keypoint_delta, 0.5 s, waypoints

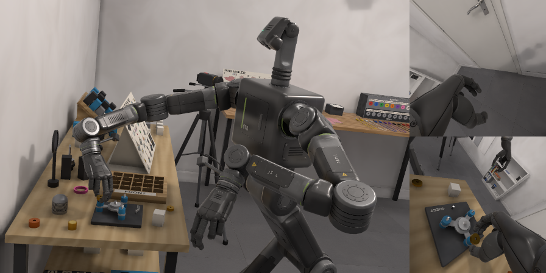R -258 621 1321, 0 100 0, 65 0 -76, 30, tips 15 24 124, 24 70 126, 7 69 125, -10 40 66, -21 39 60. L 78 557 1006, 0 100 0, 50 0 86, 45, tips 15 -17 124, 24 -77 126, 7 -76 126, -10 -40 66, -22 -39 60. Base. Camera 690, 4 27 96, 99 -14 0

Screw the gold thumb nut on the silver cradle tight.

R499502500503499497497499504t500499500i500500500m500500500r500500500l500500500 L500500500502500503498500495t500500500i500501499m500500499r500500500l500500500 B500500500
